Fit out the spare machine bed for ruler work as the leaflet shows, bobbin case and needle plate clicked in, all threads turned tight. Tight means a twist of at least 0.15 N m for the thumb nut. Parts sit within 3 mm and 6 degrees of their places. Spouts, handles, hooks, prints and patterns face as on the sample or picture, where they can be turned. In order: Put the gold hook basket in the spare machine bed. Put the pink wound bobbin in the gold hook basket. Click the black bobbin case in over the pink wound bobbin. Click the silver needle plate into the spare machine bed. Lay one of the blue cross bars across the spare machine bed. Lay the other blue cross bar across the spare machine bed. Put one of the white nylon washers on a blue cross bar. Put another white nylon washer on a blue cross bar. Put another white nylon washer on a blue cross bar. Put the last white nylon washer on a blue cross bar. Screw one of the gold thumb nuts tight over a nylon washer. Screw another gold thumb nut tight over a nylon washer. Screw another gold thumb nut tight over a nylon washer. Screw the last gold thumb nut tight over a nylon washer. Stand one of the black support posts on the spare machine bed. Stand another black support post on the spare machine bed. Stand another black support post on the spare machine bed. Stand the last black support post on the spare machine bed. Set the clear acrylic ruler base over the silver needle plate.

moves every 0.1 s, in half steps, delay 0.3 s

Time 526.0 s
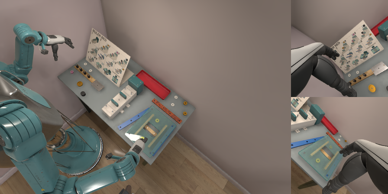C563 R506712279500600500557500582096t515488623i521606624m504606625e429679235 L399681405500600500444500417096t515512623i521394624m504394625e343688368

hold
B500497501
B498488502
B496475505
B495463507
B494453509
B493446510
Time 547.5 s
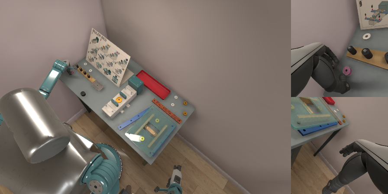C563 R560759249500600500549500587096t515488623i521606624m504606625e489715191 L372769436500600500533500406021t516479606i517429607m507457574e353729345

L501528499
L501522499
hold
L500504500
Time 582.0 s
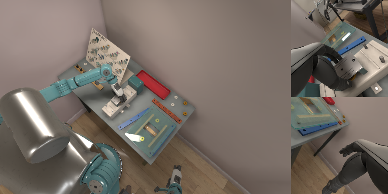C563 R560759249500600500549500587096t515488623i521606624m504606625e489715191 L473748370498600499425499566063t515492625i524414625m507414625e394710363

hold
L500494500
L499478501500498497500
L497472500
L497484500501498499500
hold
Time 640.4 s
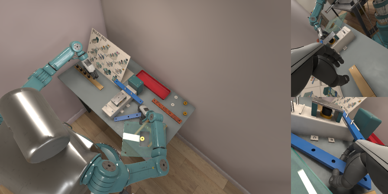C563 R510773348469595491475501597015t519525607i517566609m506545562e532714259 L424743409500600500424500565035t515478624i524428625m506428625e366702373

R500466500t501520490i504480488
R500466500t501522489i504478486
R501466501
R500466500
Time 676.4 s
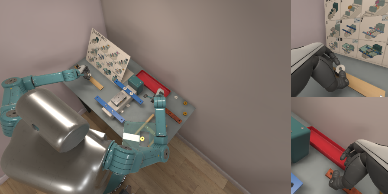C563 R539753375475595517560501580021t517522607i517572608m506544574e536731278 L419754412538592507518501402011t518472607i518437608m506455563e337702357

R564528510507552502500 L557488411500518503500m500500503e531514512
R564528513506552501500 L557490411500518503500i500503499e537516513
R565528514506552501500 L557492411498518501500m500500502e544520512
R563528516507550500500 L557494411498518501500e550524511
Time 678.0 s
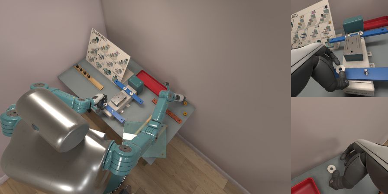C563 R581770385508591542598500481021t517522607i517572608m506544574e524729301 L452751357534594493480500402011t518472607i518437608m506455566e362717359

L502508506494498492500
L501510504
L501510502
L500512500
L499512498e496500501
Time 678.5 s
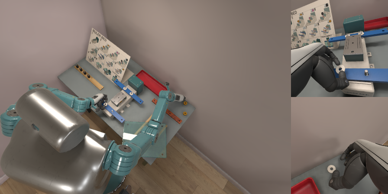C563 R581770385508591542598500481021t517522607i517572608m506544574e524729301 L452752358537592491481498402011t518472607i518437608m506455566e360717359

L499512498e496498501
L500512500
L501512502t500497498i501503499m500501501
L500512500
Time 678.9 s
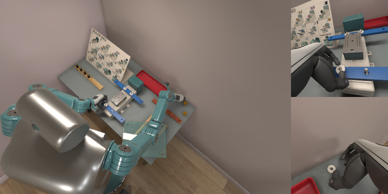C563 R581770385508591542598500481021t517522607i517572608m506544574e524729301 L452755358538592491481498402011t518472607i518437608m506455566e359717358

L500512500
L500510500
L500506500
hold
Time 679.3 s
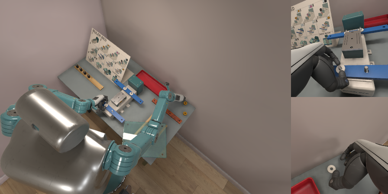C563 R581770385508591542598500481021t517522607i517572608m506544574e524729301 L452758358537592491481498402010t518471606i518437608m506456567e359718357

Li500504499
Lt499498499i500505499m500499499
R501502502 Lt499497499i500506498m500499498
R502512506 Lt499496498m500499497
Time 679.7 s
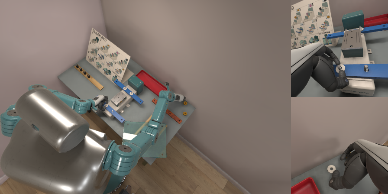C563 R581770385508591542598500481021t517522607i517572608m506544574e524729301 L453758358538592491481498402009t518471606i518437608m506456567e359718357

R501524512 Li501507497
R502532516 Lm500500498
R502534516498500501500
R502528513
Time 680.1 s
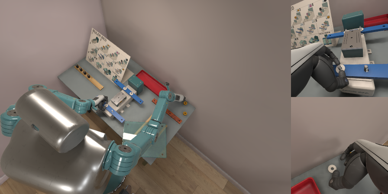C563 R581771386508591542598500481021t517522607i517572608m506544574e524729302 L453758358538592491481498402010t518471606i518437608m506455565e359718357

R502520509
R502510506
hold
R500508500
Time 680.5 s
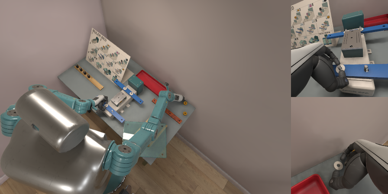C563 R582778389508591541598500481021t517522607i517572608m506544574e524726307 L453758358538592491481498402010t518471607i518437608m506455563e359718357

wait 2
Rt500504500i500496500 Lt500498498i501504498
Rt500505500i500495500 Lt500499500i500501500
Lt500501500i500499500
Ri501495500 Lt500502500i500498500
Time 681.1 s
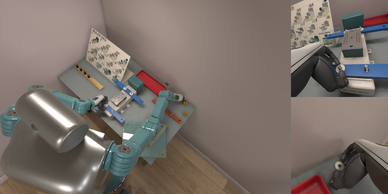C563 R582778389508591541598500481020t517522606i517572607m506544574e524725308 L452758358538592491481498402010t518471607i518437608m506455563e359718357

L500504500500500500500t500503500i500497500
Rt500502501i501496501 Lt499503500i499496500
Rt500503501i500496501 L501502502t499507500i498490500m500501503
Ri500495500 Li498490500m500500506
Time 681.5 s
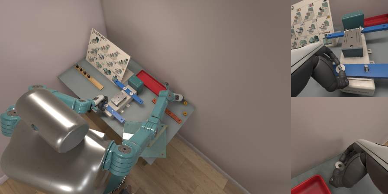C563 R582778389508591541598500481013t518526606i518565607m506544574e523725308 L452758358538592491481498402012t518472606i518436607m506455563e359719357

Rt499504500i500495500 Lt499506500i499491500m500500506
Rt499500499i500499499 Lt499502500i499495501m500500506
Rt500503498i501497498m500500499 Lt500499500i500501500m500501505
Rt500505498i501496497m500500497 Lt500498500i500503500m500501504
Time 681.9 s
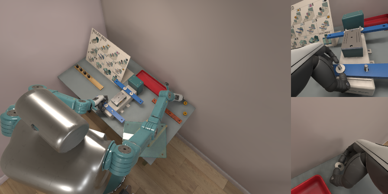C563 R582778389508591541598500481010t518528607i518562608m506544574e524725308 L452758358538592491481498402023t517479606i516426607m506456568e359719357

Ri501495498
Rt500505498i501493498m500500497
Rt499505498m500500497 L501494502
L501480502
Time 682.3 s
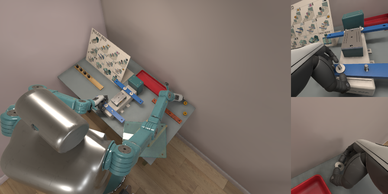C563 R582778389508591541598500481009t518529606i518563608m506544572e523725308 L452758358538592491481498402022t517479606i517427607m506457573e359719357

Ri501493497m500500497 L498468507
L490466520501500504500
R499502496m500500497 L480468540503500510500
R497488490500496500500 L471468561503500515500e482454526
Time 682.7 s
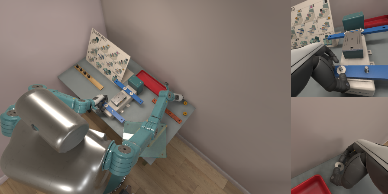C563 R582778389508591541598500481009t518529607i518563608m506544569e523725308 L452755358538592491481498402021t517478606i517428607m506457574e359717358

R486472481500488500500m500500497 L464470576503500518500e475446526
R467460472500472500500t500503498i501495498m500500497 L457472584503500518500e471448521
R448458469498458501500t499502498m500501498 L454474586504500519500e472452516
R432462468497448500500 L453478589504500519500
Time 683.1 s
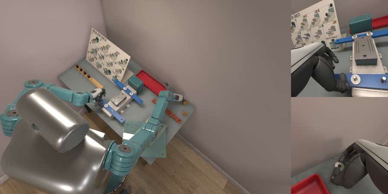C563 R581776388507591541599500483009t518529607i518563608m506544566e524726306 L447749368530595493481499402021t517478606i517428607m506457574e357712361

R422466468497446500500t500503497i501494497e518522420 L456480589506500518500
R418470469498444501500t500504498 L455480588506500518500
R417472471498444501500t500504497i501493496 L455480585506500518500
R417474471498444501500m500500499 L460484577505500516500
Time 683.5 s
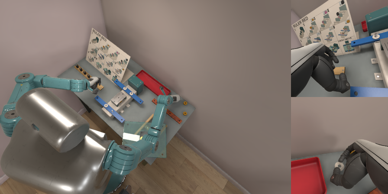C563 R569768382495591541599499514009t518529607i518563609m506545563e525734291 L437744386517598495481499402021t517478606i517428607m506457574e351701365

R417474471497446500500i501493497 L465488568503500515500
R415474473497446500500 L473492552503500510500
R414476474498444501500 L483494535503500508500
R414480474498444501500
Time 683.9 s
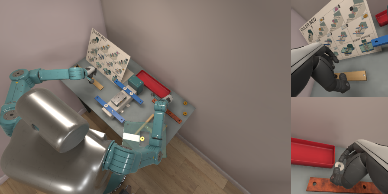C563 R549761374479592533583499555009t518529607i518563608m506545563e530736274 L427740405504600499481499402021t517478606i517428607m506457574e348694366

R414480474498444501500
R414480474498444501500 L500500500
R414480474500446500500
R414480474499446498500
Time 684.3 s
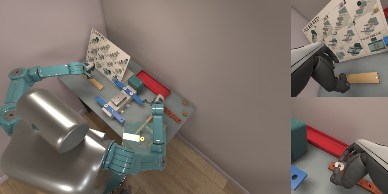C563 R530756368468593521555500583009t518529607i518563609m506545562e535734267 L425739410500600500481500402021t517478606i517428607m506457574e348693367

R412482475497444500500
R411482476498444501500
R411484476500446500500
R412484475500446500500
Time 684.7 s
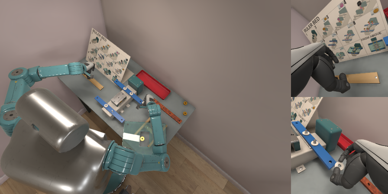C563 R514753363464593509524500597009t518529607i518563609m506545562e538731266 L424739410500600500481500402021t517478606i517428607m506457574e348693367

R411486476500446500500
R409488475500446500500
R409490475500446500500
R409494475500446500500t499503498
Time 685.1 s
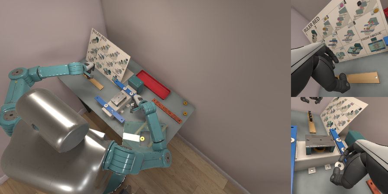C563 R495750357465593494484500599009t518529607i518563609m506545562e540730271 L424739410500600500481500402021t517478606i517428607m506457574e348693367

R411498476500448500500i501494497
R417502479502452499500t499502498
R431510481502458499500t499500499i500496498m500500501
R453520487500470500500m500500502
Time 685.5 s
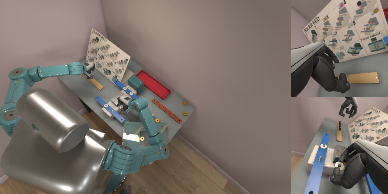C563 R474748350471594480443501582009t518529607i518563609m506545562e535730283 L424739410500600500481500402021t517478606i517428607m506457574e348693367

R475524493498482501500m500499503
R492514499500492500500t499501499
hold
hold
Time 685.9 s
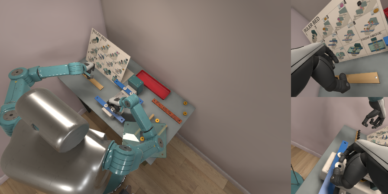C563 R463751347477594474426501567010t518528607i518562608m506544564e531732289 L424739410500600500481500402021t517478606i517428607m506457574e348693367

hold
R500504500495500504500
R498508501488500507500m500500501
R498510501489500505500
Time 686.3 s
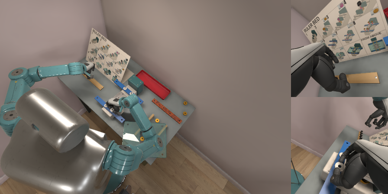C563 R463752347478594474425501566009t518528607i518562608m506544565e530732289 L424739410500600500481500402021t517478606i517428607m506457574e348693367

R498510501
R499512498
R502512499
R502512499
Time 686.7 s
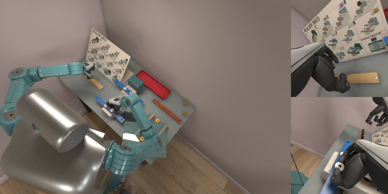C563 R463754347475591468425502566009t518528607i518562608m506544566e530732290 L424739410500600500481500402021t517478606i517428607m506457574e348693367

R500512500
R500512500
R500512500
R500512500
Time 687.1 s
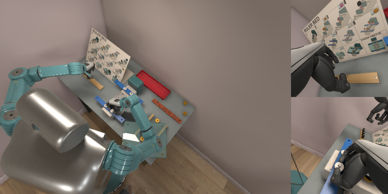C563 R463756347475591468425502566009t517528607i518562608m506544566e529733289 L424739410500600500481500402021t517478606i517428607m506457574e348693367

R500510500
hold
R500500500t500502499
Ri501496499
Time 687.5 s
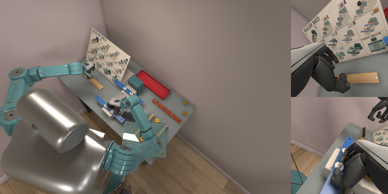C563 R463758347475591469425502566009t517528607i518562608m506544566e529733288 L424739410500600500481500402021t517478606i517428607m506457574e348693367

Ri501496498m500501499
Rt500502498
hold
hold
Ri500496499
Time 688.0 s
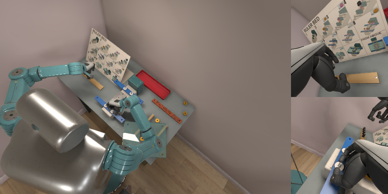C563 R463758347475591468425502566009t518529607i518562608m506544566e529733288 L424739410500600500481500402021t517478606i517428607m506457574e348693367

Rt500501500i500499500
Rt500499500i500501500
Rt500498500
Rt500497500i500502500
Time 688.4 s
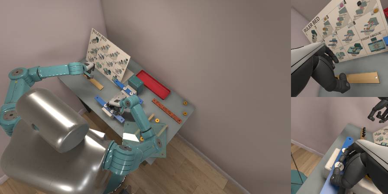C563 R463758347475591468425502566010t518529607i518562608m506545565e529733288 L424739410500600500481500402021t517478606i517428607m506457574e348693367

Rt499497500i499505500m500500501
Rt499493501i499509500m500499504
Rt499496500i499509500m500499505
Ri499508500m500500506
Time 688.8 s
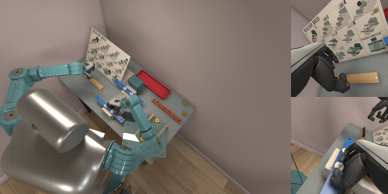C563 R463758347475591468425502566012t518527607i518563608m506545565e529733288 L424739410500600500481500402021t517478606i517428607m506457574e348693367

Rm500500505
R500500500i499503500
R500490500
R500476500
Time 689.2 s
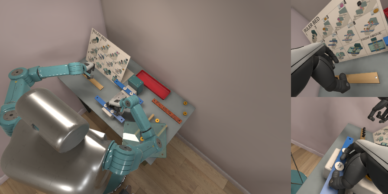C563 R463758347475591468425502566021t517522607i517573607m506544571e529733288 L424739410500600500481500402021t517478606i517428607m506457574e348693367

R508458501i500498500
R517448500i501497500
R530446503
R538452502i500498500
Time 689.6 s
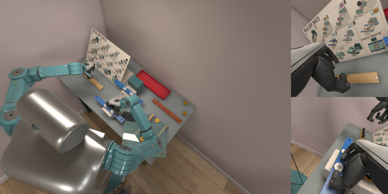C563 R463755347475592468425502566022t517522607i516575607m506544574e530732290 L424739410500600500481500402021t517478606i517428607m506457574e348693367

R540462503
R531476502
R518488501
hold
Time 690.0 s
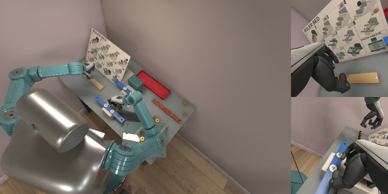C563 R469745347475592469425502566021t517522607i517572607m506544574e534728291 L424739410500600500481500402021t517478606i517428607m506457574e348693367

hold
hold
Ri500501502
Rt501495507i499507509
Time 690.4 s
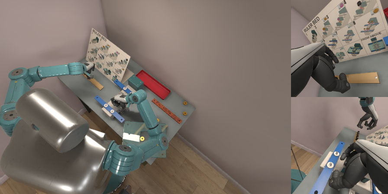C563 R473742347475592468425502566020t517522607i517572607m506544574e536726291 L424739410500600500481500402021t517478606i517428607m506457574e348693367

Rt502484515i498519516
Rt500473516i499525514
Rt500472509i500524506
Rt498482502
Rt498492499i501507499
Rt498496499i500502500
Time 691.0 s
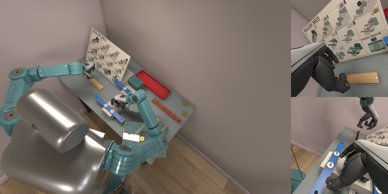C563 R473742347475591468425502566053t518502623i515596624m506544574e536727291 L424739410500600500481500402021t517478606i517428607m506457574e348693367

hold
hold
R526502501502504499500t500506502i500498501
R556504501505508496500t500513502i500493502
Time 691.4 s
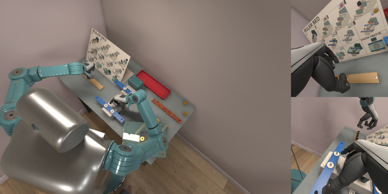C563 R473742347475591468425502566071t516488623i515606624m506544574e536727291 L424739410500600500481500402021t517478606i517428607m506457574e348693367

R584506503505512494500t500516501i500489501
R600508504507516492500i500488501
R607510504507518492500t500508499i500488500
R610510504507518492500t500510500i500488500
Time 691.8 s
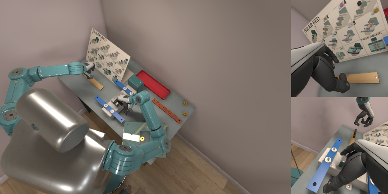C563 R480742348475593471427502569061t515496625i515601625m506544574e539726288 L424739410500600500481500402021t517478606i517428607m506457574e348693367

R610510504507516492500t500514500i500488500
R610512504507516492500i500489500
R610512504506518491500t500503500i500495500
R610512504506518491500t500502500i500495500
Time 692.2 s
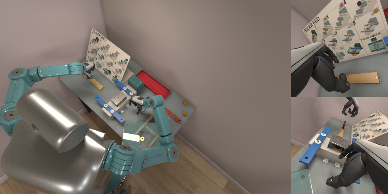C563 R503744349477595479437502578039t516510624i515585626m506544574e548721277 L424739410500600500481500402021t517478606i517428607m506457574e348693367

R608514505506516491500t500502500
R608514505507516490500t500502500i500496500
R608514505505518489500i500499500
R608514505505518489500
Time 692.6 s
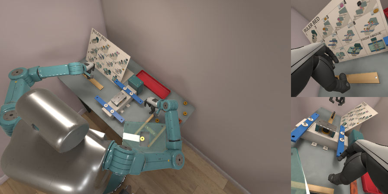C563 R526747350480597486447501585028t515517625i515576626m506544574e553715269 L424739410500600500481500402021t517478606i517428607m506457574e348693367

R608516505505518489500
R607518504505518489500
R607518504505518489500
R608520505505518489500
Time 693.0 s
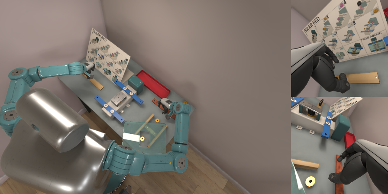C563 R552750352486599493460501592025t515519625i515575626m506544574e556711265 L424739410500600500481500402021t517478606i517428607m506457574e348693367

R606522506505516489500
R604526506503516488500
R594530506503516488500
R582532504502516489500
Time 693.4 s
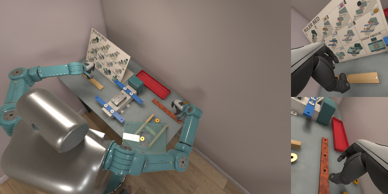C563 R573754352491600497471500596025t515519625i515575626m506544574e556710267 L424739410500600500481500402021t517478606i517428607m506457574e348693367

R560532503501512492500
R537530503501508494500
R516520501
hold
